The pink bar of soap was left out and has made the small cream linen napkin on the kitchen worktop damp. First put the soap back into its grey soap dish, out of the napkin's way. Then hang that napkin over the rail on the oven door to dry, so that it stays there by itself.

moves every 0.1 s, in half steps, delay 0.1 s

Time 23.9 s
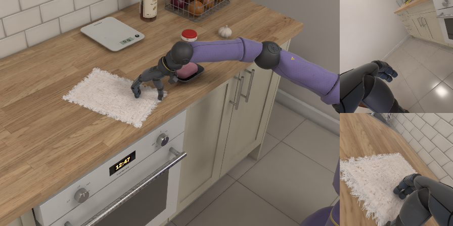C541 R494728538500600500403500524060t514503606i526578606m507578606e590692550 L645718425501600501568499573083t517511604i526408607m507408607e702697383

Rt502500500
hold
Rt501506500i500495500m500495500
R505498498t500505500
R505500498t500505500i500495500m500495500
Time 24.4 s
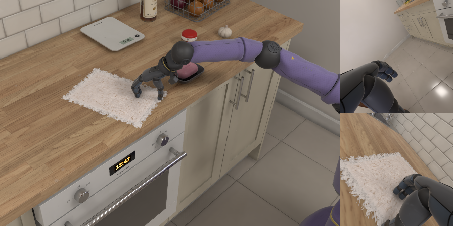C541 R494728538500600500403500524053t517506606i526575606m507575606e590692550 L645718425501600501568499573083t517511604i526408607m507408607e702697383

R504500500t500505500i500495500m500495500
R504502502i500495500m500495500
R504504500t500505500i500495500m500495500
Rt500505500i500495500m500495500
Ri500495500m500495500
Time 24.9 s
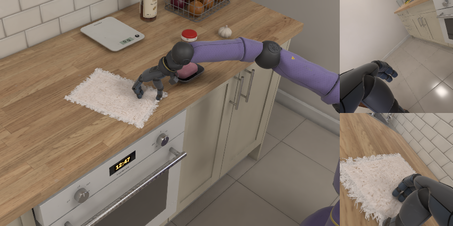C541 R494728537499600500403500524043t516510605i526569606m507569606e590692550 L645718425501600501568499573083t517511604i526408607m507408607e702697383

Rt500504500i500495500m500495500
Rt500505500i500495500m500495500
Ri500495500m500495500
Rt501505500i500495500m500495500
Rt501499500i500495500m500495500
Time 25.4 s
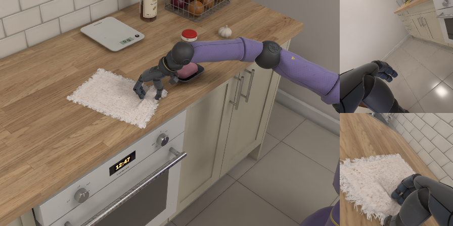C541 R494728537500600500403500524032t516514605i526562606m507562606e590692550 L645718425501600501568499573083t517511604i526408607m507408607e702697383

Ri500495500m500495500
Ri500496500m500496500
Ri500496500m500496500
Ri500496500m500496500
Ri500496500m500496500
Ri500496500m500496500
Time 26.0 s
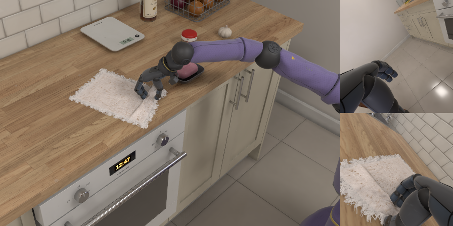C541 R494728537499600500403500524026t516513605i526555606m507555606e590692550 L645718425501600501568499573083t517511604i526408607m507408607e702697383

Ri500496500m500496500
Ri500496500m500496500
Ri500496500m500496500
Ri500496501m500496501
Ri500496501m500496501
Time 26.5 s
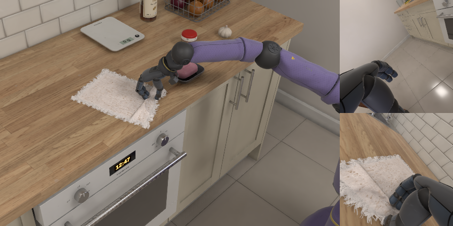C541 R494728537500600500403500524019t517514605i526549606m507549606e590692550 L645718425501600501568499573083t517511604i526408607m507408607e702697383

Ri500496500m500496500
Ri500496500m500496500
Ri500496500m500496500
Rt500504500i500498500m500498500
Rt501519497i500493496m500497498
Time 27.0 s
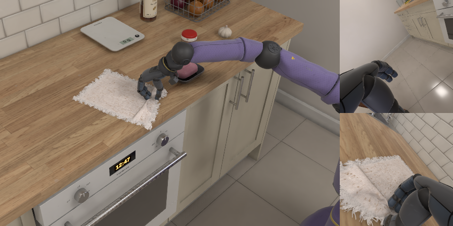C541 R494728537499600500403500524014t517513605i526542606m507542606e590692550 L645718425501600501568499573083t517511604i526408607m507408607e702697383

Rt503533492i500485491m500493496
Rt504540484i500480485m500489493
R504502502t504530487i500482488m500491496
Rt503527487i500482488m500491496
Rt504526487i500482488m500491496
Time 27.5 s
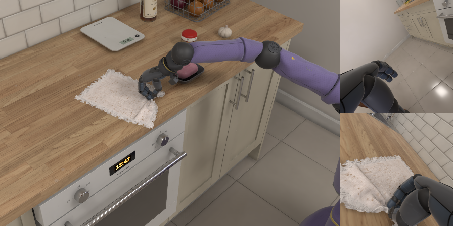C541 R494728537500600500403500524000t517531603i526536603m507536603e590692550 L645718425501600501568499573083t517511604i526408607m507408607e702697383

Rt504528486
hold
Rt504529485i500483487
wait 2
R507488499503500504500
R511470497502500508500
R513444493502500513500
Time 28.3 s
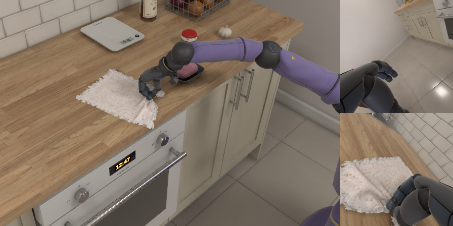C541 R494728537499600500403499524000t517533603i526536604m507536604e591691551 L645718425501600501568499573083t517511604i526408607m507408607e702697383

R516428491503500515500
R518422487504500518500
R519424490504500518500
R513442493504500514500
R508472498i500486488m500496496
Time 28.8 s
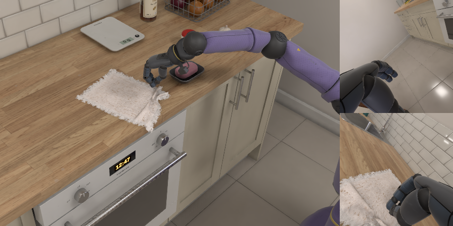C541 R497711535485599503404485524000t517533603i526536604m507536604e595685557 L645718425501600501568499573083t517511604i526408607m507408607e702697383

hold
hold
R504500500500502500500t504524487i500487489m500496496
R504502500499504497500t501509496i500502498m500510502
R504508500497506496500t499483503i500527504m500528504
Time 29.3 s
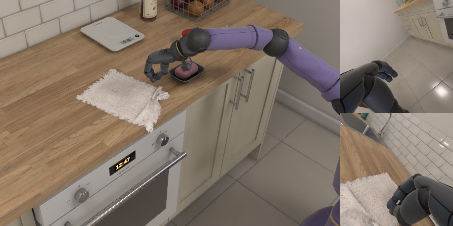C541 R497708535483598504405482524000t517535603i526537604m507537604e596684557 L645718425501600501568499573083t517511604i526408607m507408607e702697383

R504512500497508496500t499468503i500538504m500536504
R504516500498510495500
R504516500498512495500t500478500i500520499m500519499
R504516500498512495500m500509499
R504516500498512495500m500504499
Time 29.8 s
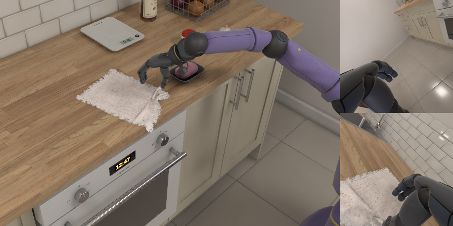C541 R497713535488599504406487533056t516504606i526576608m507576608e595684554 L645718425501600501568499573083t517511604i526408607m507408607e702697383

R504516500497510494500
R504516500497510494500t501500500i500500499
R504518500498512495500
R504516500498512495500
R504516500498510495500
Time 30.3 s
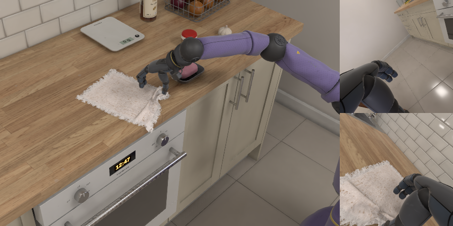C541 R498718534494600503410493543060t517502605i526578607m507578607e593685550 L645718425501600501568499573083t517511604i526408607m507408607e702697383

R504514500497510496500
R504514500497508496500
R504514500
R504512500
R506512501
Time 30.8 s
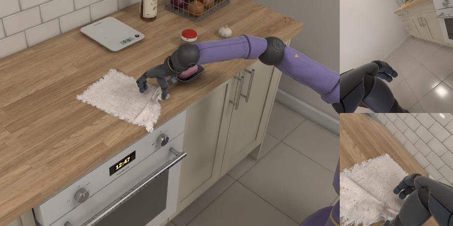C541 R498723534498600501413497549060t517502605i526578607m507578607e592687548 L645718425501600501568499573083t517511604i526408607m507408607e702697383

R506510501
R504506500
R504502500
hold
hold
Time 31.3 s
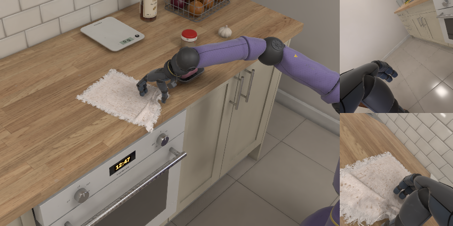C541 R498726534498600501413497549060t517502605i526578607m507578607e592687549 L645718425501600501568499573083t517511604i526408607m507408607e702697383

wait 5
R503498499
R503502499
R504506500
R506508501
R504508500
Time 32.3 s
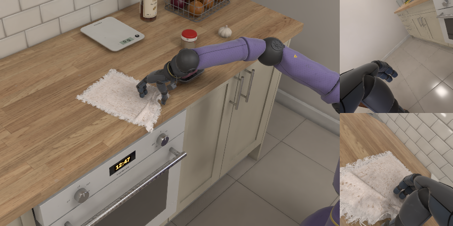C541 R498728534498600501413497549060t517502605i526578607m507578607e591688550 L645718425501600501568499573083t517511604i526408607m507408607e702697383

R504508500
R504510500
R504496500
hold
hold
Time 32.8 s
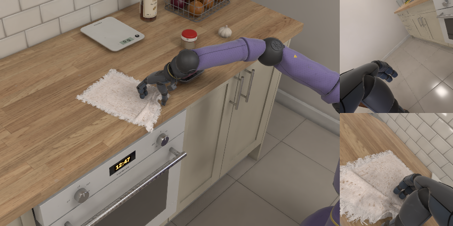C541 R498728534498600501413498549060t517503605i526578607m507578607e591688549 L645718425501600501568499573083t517511604i526408607m507408607e702697383

hold
hold
hold
Rt500506500i500495500m500495500
R504500502498502499500
R504502502499502497500i500495500m500495500
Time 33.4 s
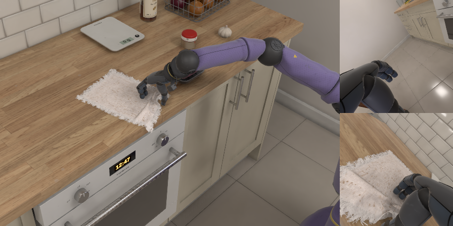C541 R498728534498600501413498549056t517504605i526576607m507576607e591688550 L645718425501600501568499573083t517511604i526408607m507408607e702697383

R504502502499500497500t500506500i500495500m500495500
Ri500495500m500495500
Rt500505500i500495500m500495500
R504502500t500505500i500495500m500495500
Ri500495500m500495500
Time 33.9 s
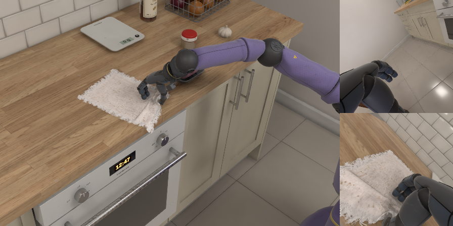C541 R498728534499600500413499549045t517510605i526570606m507570606e591688549 L645718425501600501568499573083t517511604i526408607m507408607e702697383

R504504500t500505500i500495500m500495500
Ri500495500m500495500
R504506500t500504500i500495500m500495500
Rt500505500i500495500m500495500
Rt500500501i500495500m500495500
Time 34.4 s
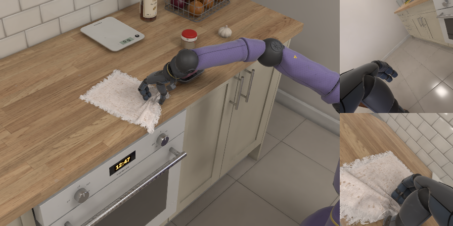C541 R498728534499600500413499549035t517512605i526563606m507563606e591688549 L645718425501600501568499573083t517511604i526408607m507408607e702697383

Ri500495500m500495500
Rt500499500i500495500m500495500
Ri500495500m500495500
Ri500495500m500495500
Ri500496500m500496500
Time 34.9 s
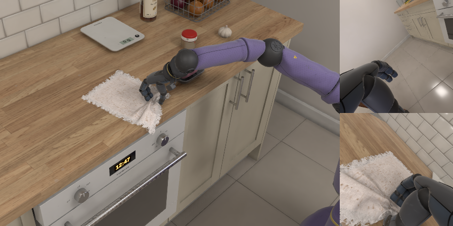C541 R498728534499600500413499549028t517512606i526556606m507556606e591689549 L645718425501600501568499573083t517511604i526408607m507408607e702697383

Ri500496500m500496500
Ri500496500m500496500
Ri500496500m500496500
Ri500496501m500496501
Ri500496501m500496501
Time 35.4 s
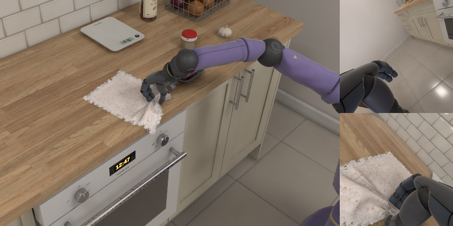C541 R498728534499600500413499549021t517512606i526549606m507549606e591689549 L645718425501600501568499573083t517511604i526408607m507408607e702697383

Ri500496501m500496501
Ri500496500m500496500
Ri500496500m500496500
Rt500504500
Rt501518498i500493497m500497499
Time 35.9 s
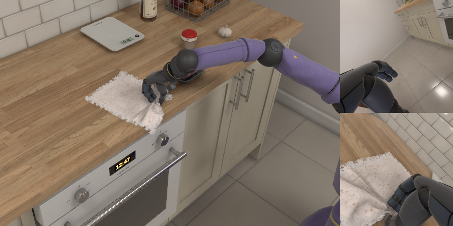C541 R498728534499600500413499549014t517513606i526542606m507542606e591688549 L645718425501600501568499573083t517511604i526408607m507408607e702697383

Rt503532492i500486491m500493496
Rt504542484i500479485m500489493
Rt504534485m500490495
Ri500480487
Rt504534484i500480486m500489494
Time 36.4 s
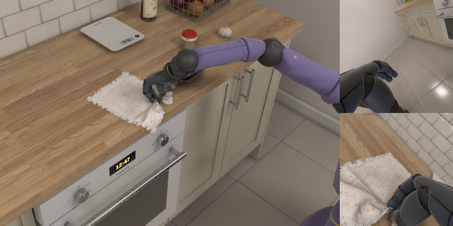C541 R498728534499600500413499549000t517524605i526538605m507538605e591689549 L645718425501600501568499573083t517511604i526408607m507408607e702697383

Rt504535484m500489494
hold
hold
Rt504536483i500480485
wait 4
R508474498505500507500
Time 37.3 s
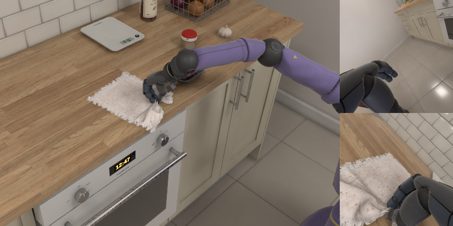C541 R498728534499600500413499549000t517524605i526538605m507538605e591689549 L645718425501600501568499573083t517511604i526408607m507408607e702697383

R513442493508500514500
R519408485512498520500
R521394477513498526500
R516396466514496528500i500479485
R509406457515492531500
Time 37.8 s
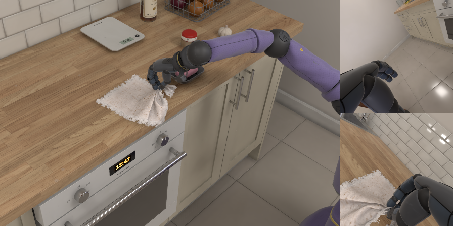C541 R501707529480597510414478546000t517526605i526539605m507539605e596679551 L645718425501600501568499573083t517511604i526408607m507408607e702697383

R502422451517488532500
R498434449517488532500
R497442446517486532500
R496444445518486530500
R495444443518484530500
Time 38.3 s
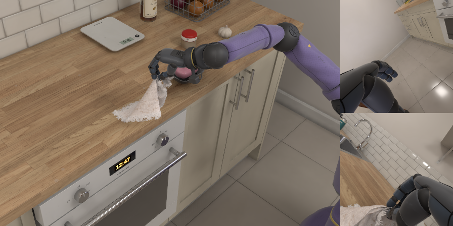C541 R499691517454586520420450533000t517526605i526539606m507539606e599673548 L645718425501600501568499573083t517511604i526408607m507408607e702697383

R495444438517480527500
R493444433514474524500
R494444426513470518500
R497448426512468511500i500479484e491504470
R498452428511466506500
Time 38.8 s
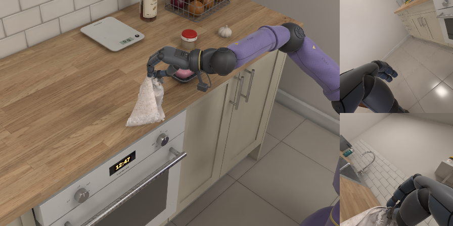C541 R496676499432571519429430507000t517526605i526539606m507539606e600669540 L645718425501600501568499573083t517511604i526408607m507408607e702697383

R497462442508470502500
R500470454504476500500m500488493
R503482474503486499500t504534483
hold
hold
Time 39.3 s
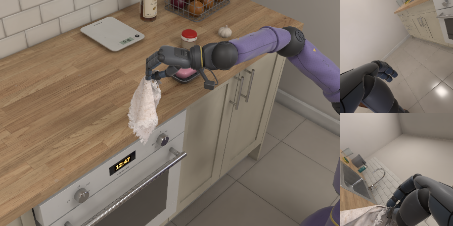C541 R494669486429570508430430488000t517526605i526539606m507539606e599669535 L645718425501600501568499573083t517511604i526408607m507408607e702697383

hold
hold
hold
hold
hold
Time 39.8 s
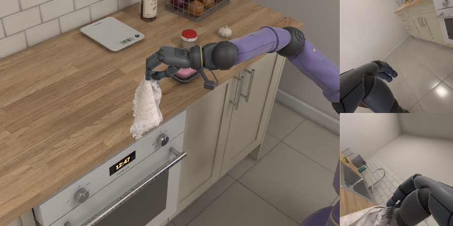C541 R494669487429570508430430488000t517526605i526539606m507539606e599669535 L645718425501600501568499573083t517511604i526408607m507408607e702697383

hold
hold
hold
hold
hold
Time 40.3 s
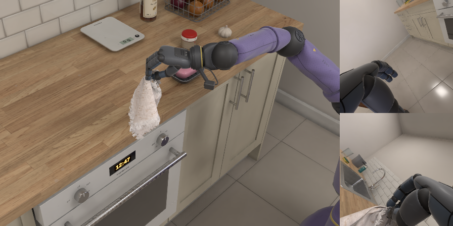C541 R494669487429570508430430489000t517526605i526539606m507539606e599669535 L645718425501600501568499573083t517511604i526408607m507408607e702697383

hold
hold
hold
hold
hold
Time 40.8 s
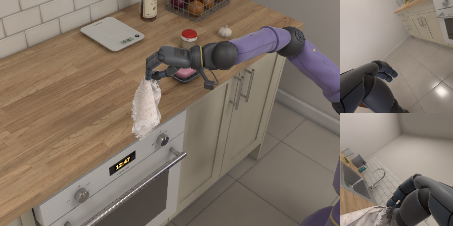C541 R494669487429570508430430489000t517526605i526539606m507539606e599669535 L645718425501600501568499573083t517511604i526408607m507408607e702697383

hold
hold
hold
hold
hold
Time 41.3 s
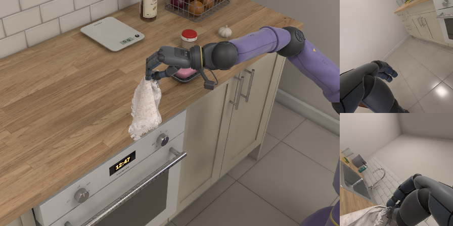C541 R494669487429570508430430489000t517526605i526539606m507539606e599669535 L645718425501600501568499573083t517511604i526408607m507408607e702697383

hold
hold
hold
hold
hold
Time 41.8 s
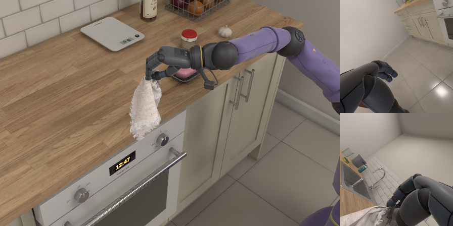C541 R494669487429570508430430489000t517526605i526539606m507539606e599669535 L645718425501600501568499573083t517511604i526408607m507408607e702697383

hold
hold
hold
hold
hold
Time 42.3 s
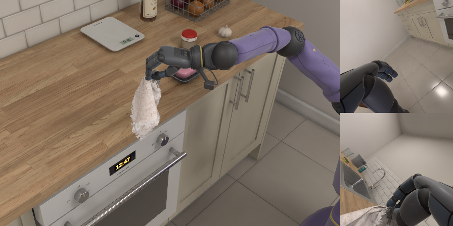C541 R494669487429570508430430489000t517526605i526539606m507539606e599669535 L645718425501600501568499573083t517511604i526408607m507408607e702697383

hold
hold
hold
hold
hold
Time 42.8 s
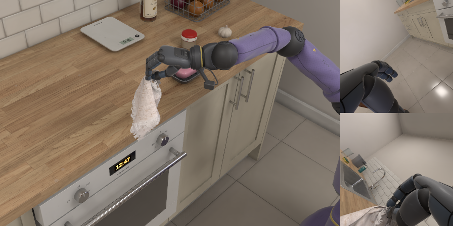C541 R494669487429570508430430489000t517526605i526539606m507539606e599669535 L645718425501600501568499573083t517511604i526408607m507408607e702697383

hold
hold
hold
hold
hold
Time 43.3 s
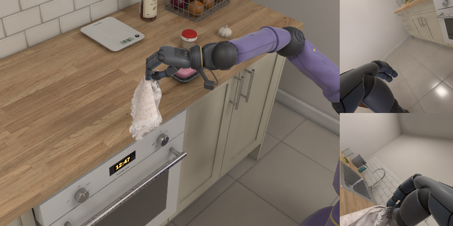C541 R494669487429570508430430489000t517526605i526539606m507539606e599669535 L645718425501600501568499573083t517511604i526408607m507408607e702697383

hold
hold
hold
hold
hold
hold
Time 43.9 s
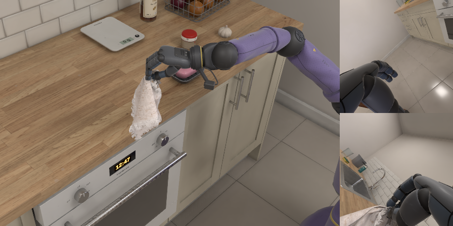C541 R494669487429570508430430489000t517526605i526539606m507539606e599669535 L645718425501600501568499573083t517511604i526408607m507408607e702697383

hold
hold
hold
hold
hold
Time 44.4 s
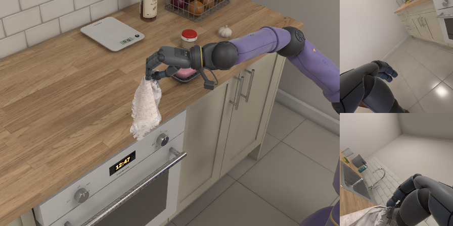C541 R494669487429570508430430489000t517526605i526539606m507539606e599669535 L645718425501600501568499573083t517511604i526408607m507408607e702697383

hold
hold
hold
R501526503496506498500
R500556504493510496500
R497576505494512494500
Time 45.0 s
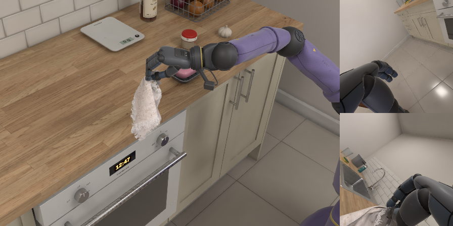C541 R494673487430571509429430492000t517526605i526539606m507539606e598671535 L645718425501600501568499573083t517511604i526408607m507408607e702697383

R499580506494514494500
R498584504492516493500
R497586505492516493500
R495584509492514493500
R492578511493512492500
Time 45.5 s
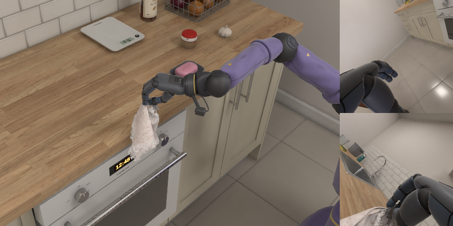C541 R492696488435575513425434506000t517526605i526539606m507539606e594677534 L645718425501600501568499573083t517511604i526408607m507408607e702697383

R488574514494510490500
R486572517495510488500
R486572517498508487500
R488570514500506487500
R500568504505500487500
